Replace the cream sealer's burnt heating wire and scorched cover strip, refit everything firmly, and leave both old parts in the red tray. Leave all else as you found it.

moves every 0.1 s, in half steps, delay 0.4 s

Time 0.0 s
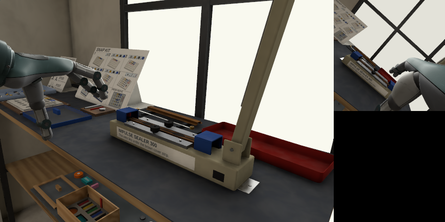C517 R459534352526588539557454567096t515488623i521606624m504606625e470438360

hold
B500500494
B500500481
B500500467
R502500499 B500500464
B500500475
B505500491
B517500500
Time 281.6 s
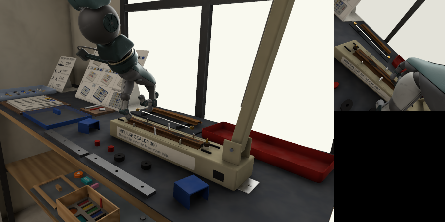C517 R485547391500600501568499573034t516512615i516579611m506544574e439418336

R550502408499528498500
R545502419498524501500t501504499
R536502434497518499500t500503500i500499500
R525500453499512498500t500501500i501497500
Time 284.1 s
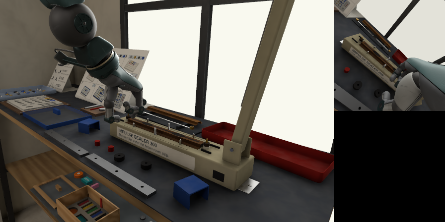C517 R476549382500600500568499573018t517524606i517570607m506544574e433417330

R503498498 B488500499
hold
hold
hold
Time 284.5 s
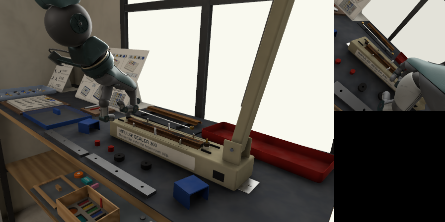C517 R474549383501600500566499575018t517524606i517570607m506544574e432417330

hold
hold
hold
hold
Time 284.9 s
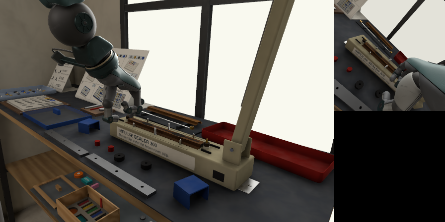C517 R476548381501600500566499575018t517524606i517570607m506544574e434417328

hold
R513500513
R528500532
R547502551
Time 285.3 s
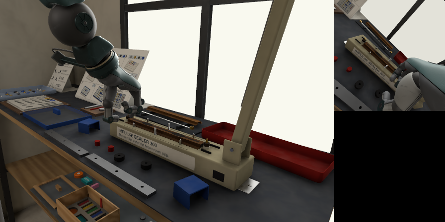C517 R476548381501600500566499575018t517524606i517570607m506544574e434417328

R560504564
R567504571500500500500
R569504574
R565506572
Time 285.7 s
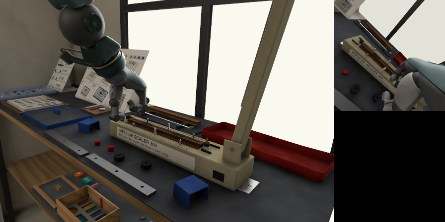C517 R480548385500600500566500575018t517524606i517570607m506544574e436418329

R560510564
R538522540
R515530516
R502522503
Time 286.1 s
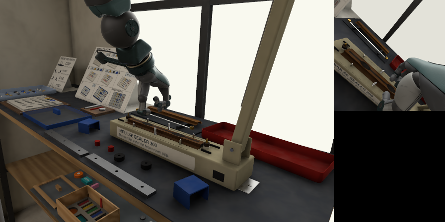C517 R494549400500600500566500575018t517524606i517570607m506544574e443424337

R499508498
hold
hold
R500514500
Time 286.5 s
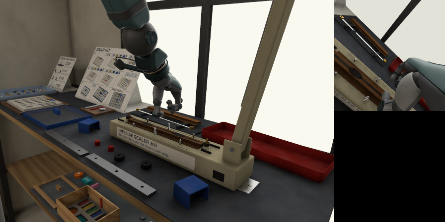C517 R501554408500600500566500575018t517524606i517570607m506544574e449431344

R499530503
R499542503
R499544503
R498536501
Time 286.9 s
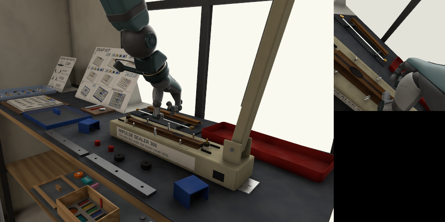C517 R501555408501600500566500575018t517524606i517570607m506544574e449431344

R498524501500500500500
R500516500
R499514498
R499510498
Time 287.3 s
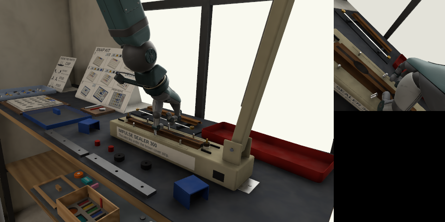C517 R501563408500600500566500575018t517524606i517570607m506544574e452436348

hold
hold
Rt501505500i501496500
hold
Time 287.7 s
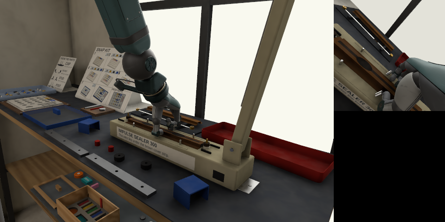C517 R501567408500600500566500575018t517524606i517570607m506544574e454439350

Ri501496500
Ri500496500
Rt500501500i500496500
Rt500501500i500496500
Rt500503500i500496500
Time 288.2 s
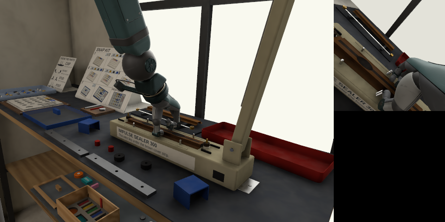C517 R501567408500600500566500575012t517528606i518566607m506544574e454439350

Rt500499500i500499500
Rt500501499i500498499m500500499
R500500500t501504498i501496498m500500497
hold
Rt501506498i501494498m500500497
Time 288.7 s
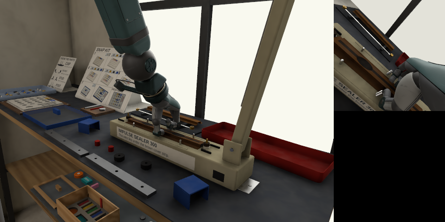C517 R501567408500600500566500575009t517529606i518562608m506544574e454439350

Rm500500497
Rt500505498m500500497
Rm500500497
Rm500500497
R500494500
R500486500m500500497
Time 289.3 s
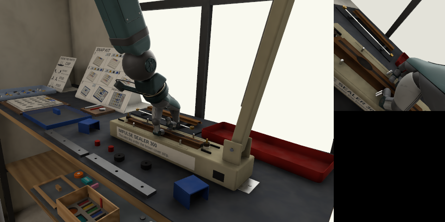C517 R501567408500600500566500575007t518531606i518562608m506544570e454439350

R500482500
R500482500
R500474500m500501498
R500466500
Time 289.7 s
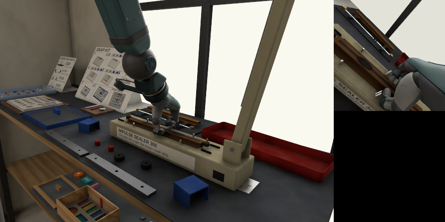C517 R501566408500600500566500575007t518531606i518562608m506544566e454439350

R500464500
R500466500
R500480500
R500492500
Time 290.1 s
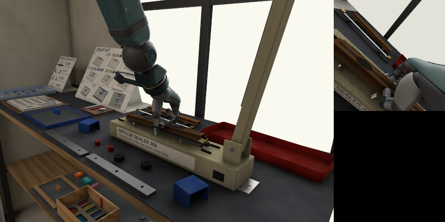C517 R501561408500600500566500575007t518531606i518562608m506544564e452436348

hold
hold
R511494514498494497500
R527490530494490494500
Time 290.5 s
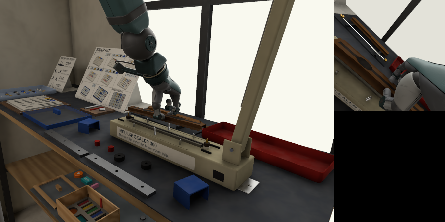C517 R501556408500600500566500575008t518531606i518562608m506545563e450432345

R547486543493488493500
R564484544493488493500
R578488528496496493500
R587494510498506497500
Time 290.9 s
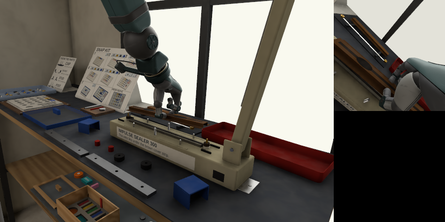C517 R503555410502600499564500577008t518531606i518562608m506545563e450432345

R594498499499510498500
R595498496502512499500
R594500494502512499500
R594500494502512499500
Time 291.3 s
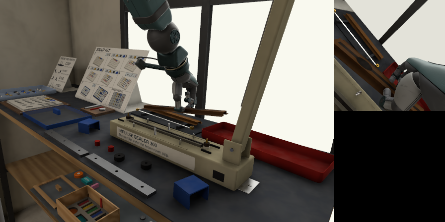C517 R517552417506600494560501580008t518531606i518562608m506545563e454438348

R594500494502510499500
R594498494501510497500
R594498494501510497500
R592502495500508500500
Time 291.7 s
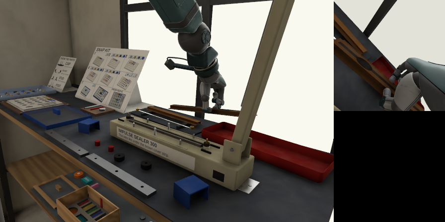C517 R537552417506600494567501574008t518531606i518562608m506545563e463446349

R585512495500508500500
R572526497502506499500i501493496
R546546497501504497500
R518560498
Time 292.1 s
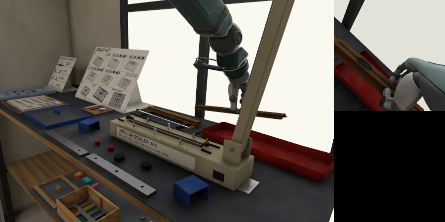C517 R556552416505600493572501569008t518531606i518562608m506545563e472457349

R503562498
R500554500
R500546500
R500540500
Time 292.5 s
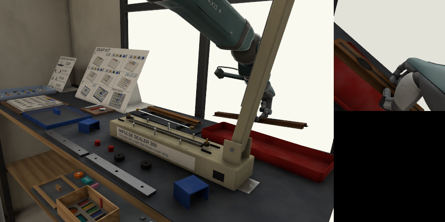C517 R569560415505600493575501567008t518531606i518562608m506545563e479474349

R500530500
R500522500
R500512500
hold
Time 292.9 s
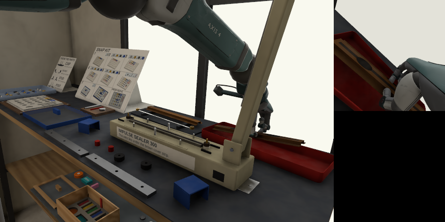C517 R569571415505600493575501567008t518531606i518562608m506545563e480483350

hold
hold
Rt500502499i501496498
Rt499500500i500499500
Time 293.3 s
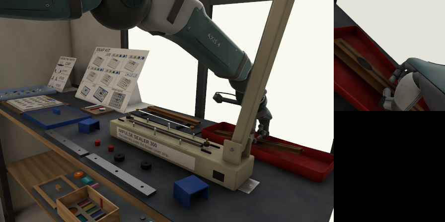C517 R569575415506600493575501567008t518531606i518562608m506545563e481487350

Rt500498500i500502500
Rt500495501i500504500
Ri500504500
Rt500498500m500500501
Rm500499505
Rm500500506
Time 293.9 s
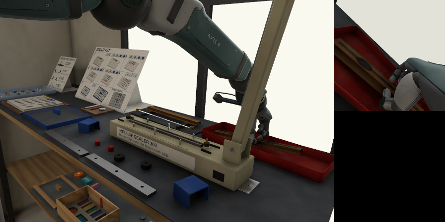C517 R569575415506600493575500567010t518530607i518563608m506545563e481487350

Rm500500506
Rm500500506
Rm500499505
hold
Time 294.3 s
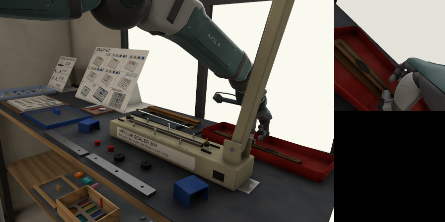C517 R569575415506600493575500567014t518527607i518567608m506544566e481487350

Rm500500502
R500492500
R500476500
R500454500
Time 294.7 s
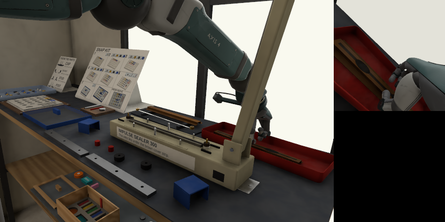C517 R569575415506600493575500567014t518527607i518567608m506544573e481487350

R500434500
R500424500
R499424498
R497434499
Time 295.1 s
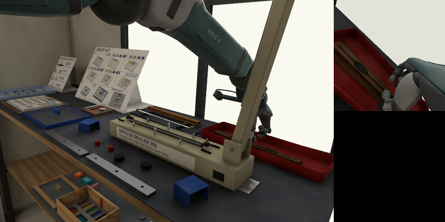C517 R569572415506600493575500567014t518527607i518567608m506544574e481485350

R500450500
R500470500
R500486500
hold
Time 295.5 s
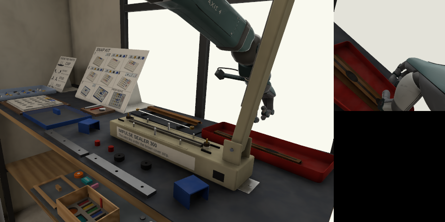C517 R569556415506600493575500567014t518527607i518567608m506544574e479475349

hold
hold
Rt500499501i499502502m500500501
Rt500494508i499509510m499501511
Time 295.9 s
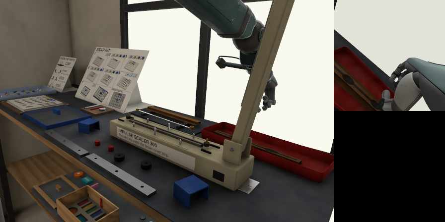C517 R569551415506600493575500567014t518527607i518567608m506544574e478470349

Rt501480517i501524517m498511533
Rt501470516i505532513m499541547
Rt498469508i504526506m501555539
Ri505512501m502550518
Rt497490498i504506499m502528502
Rm501512499
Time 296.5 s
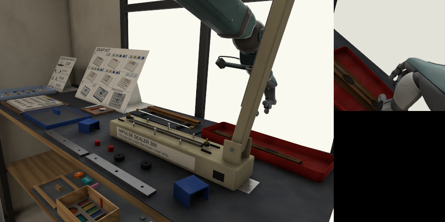C517 R569551415506600493575500567036t518515620i517584623m505547597e478470349

hold
Rt499505501i500498500m500496500
R494492494500502500500t500517501i500489500m500488500
R484484489501502502500t500516501m500488500
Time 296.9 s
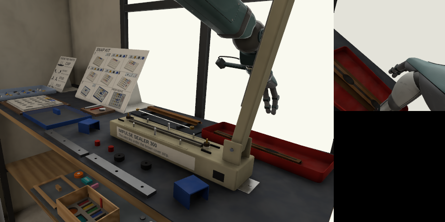C517 R569551415506600493575500567096t516489623i523603625m506603625e478471349

R466484477503504501500t500513500i500493499m500488500
R445494462503504501500t500512500i500492499m500488500
R430500450502506503500t500514500i500488500m500488500
R422502445502506503500t500514500i500488500m500488500
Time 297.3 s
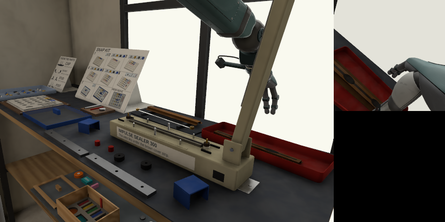C517 R568550414505600493575501566083t515498625i524595627m507598625e478469348

R421502444502506503500t500511500i500488500m500488500
R419502445502506503500t500509500i500488500m500488500
R419502445503506505500t500508500i500488500m500489500
R421504444503508505500t500501500i500499500m500499500
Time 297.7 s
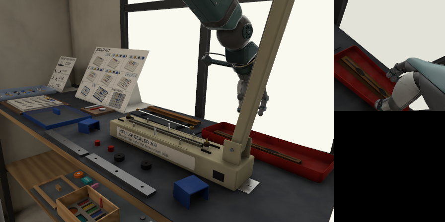C517 R556549406504600496577500564054t515514624i524584625m507583625e472454344

R426504448503506505500t500500499i500498500m500498500
R432504453502506503500t500501500i500498500m500498500
R452510466t500506499i500494499m500495499
R476520482499502503500t500499500i500499500m500499500
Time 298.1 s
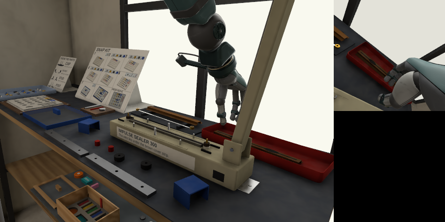C517 R539549395502600498580499560029t515525625i524569626m507569625e464439339

R492518495t500503499i500498499m500498499
R497510499t500499500i500501500m499500500
Rt500504500i500498500m500498500
Rt500507499i500497500m500497499
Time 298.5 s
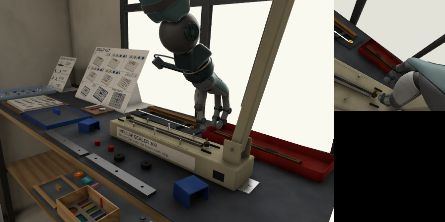C517 R527551386501600500582499557024t515527624i524567625m507567625e458431334

Rt501509498i499496499m500496499
R501512502t500497501i500501501m500501501
R500526500
R500534500i501502501m500503501
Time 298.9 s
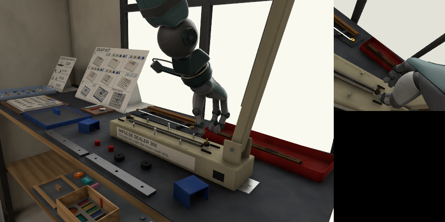C517 R526553386500600500582500557023t515529624i524566625m506566625e459432334

R500532500
R498526501
R500520500
R500512500
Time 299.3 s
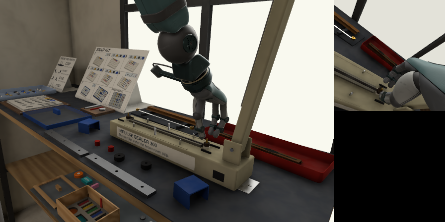C517 R526556386500600500582500557022t515529624i524566626m506566625e460433335

hold
hold
Rt500507500i500495500m500495500
hold
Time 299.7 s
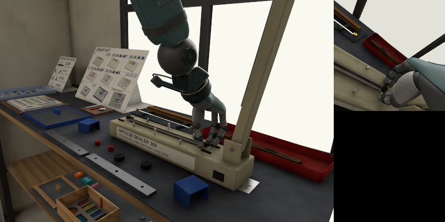C517 R526561386500600500582500557024t515527625i524565626m506566625e463437337

Ri500494500m500495500
Rt500506500i500494500m500495500
Ri500494500m500495500
R500502500t500506500i500494500m500495500
Rt500500499i499499499m500495499
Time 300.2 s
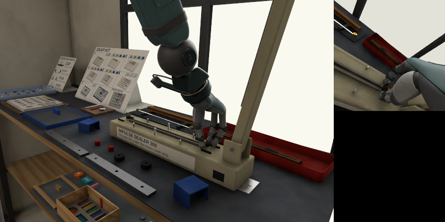C517 R526561386500600500582500557015t515532625i524562626m506562625e463437337

Rt500503499i499496499m500499500
Rt500508497i498494498m500498498
Rt501512497i499493498m500497498
hold
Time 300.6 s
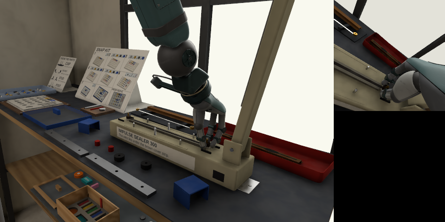C517 R526562386500600500582500557007t515535625i525557627m506557626e463437337

hold
Ri498493498
hold
hold
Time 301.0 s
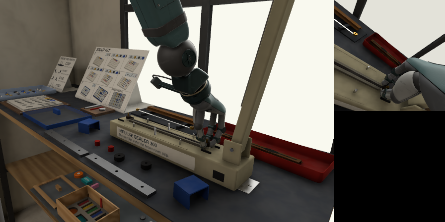C517 R526562386500600500582500557006t515536625i525557626m506557625e463437337

R500492500
R500482500
R500478500
R501478502
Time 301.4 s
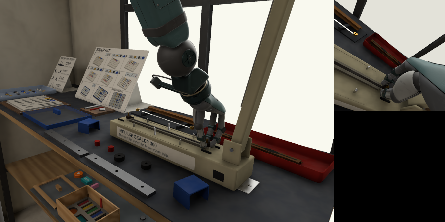C517 R526562386500600500582500557006t515536625i525557626m506557625e463437337

R505482508
R513488516500498500500
R519496521t500511496i498492497m500496498
R521502525
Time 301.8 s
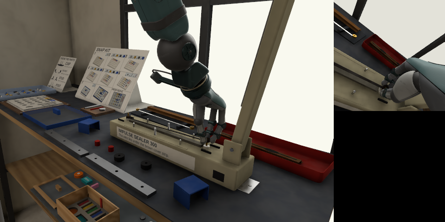C517 R526558386500600500582500557006t515536625i525557626m506557625e461435337

R518506524500498500500t500512496
R516510521t501513496i498492497
R510514512m499496498
R505518504t502512496
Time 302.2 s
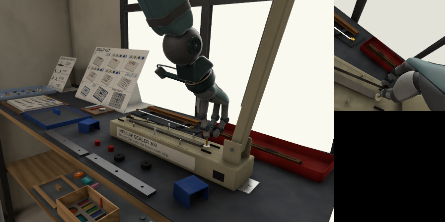C517 R529556389500600500582500558005t515536625i525557626m507556625e461435337

Rt502513496
R500504500
R500500500m500496499
hold
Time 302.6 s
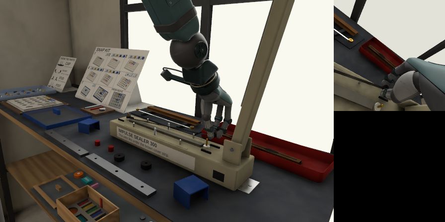C517 R531559393500600500581501558005t515536625i525556626m506556625e463439339

Rt501510497i498494498m500497499
Rt500503499i499498499m500499499
Rt500499500i500501500m500501499
Rt500497500i500503500m500503500
Rt500495500i500505500m500505500
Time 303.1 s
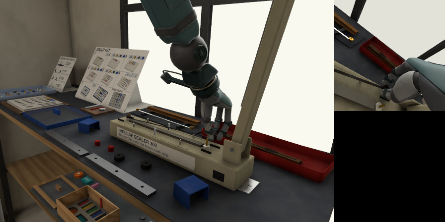C517 R531560393500600500581500558005t515537624i525556626m506556625e464440340

Rt500491499i500511499m500511500
Ri499508499m500507500
Rt501496500i499504500
hold
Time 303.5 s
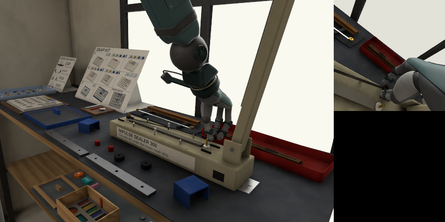C517 R531560393500600500581500558010t515534625i525559626m506558625e464440340

Ri500499500
hold
hold
R500480500
R497460502
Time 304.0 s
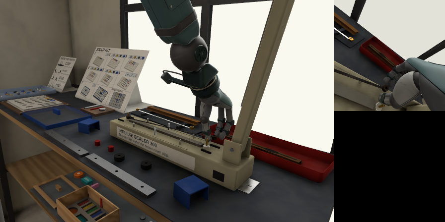C517 R531560393500600500581500558025t515527624i524567626m506566625e464440340

R480446513499494498500
R458446527499488498500
R435464544499482498500
R420488556496478498500
R411502562496474498500
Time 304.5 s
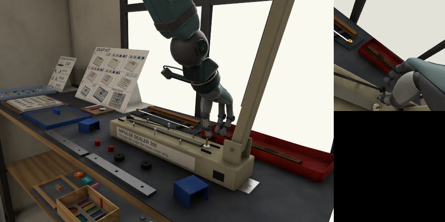C517 R531556393500600500581500558024t515527624i524566625m506566625e462437339

R410504563496474498500
R408502564498474497500
R407502562498474497500
R406502565498474497500
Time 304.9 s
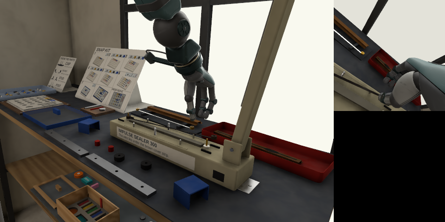C517 R519548401502600499573499568024t515527624i524566625m506566625e454432340

R406502565498472497500
R405502563498472497500
R407502562499474498500
R410502560499476498500
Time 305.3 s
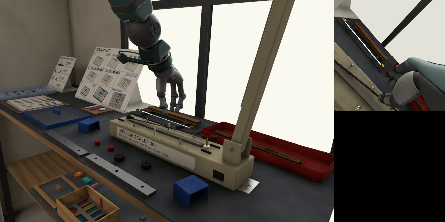C517 R501549414505600497559499581024t515527624i524566625m506566625e447430345

R419504555499478498500
R441514538499484498500
R466522522500490500500
R485516510500496500500
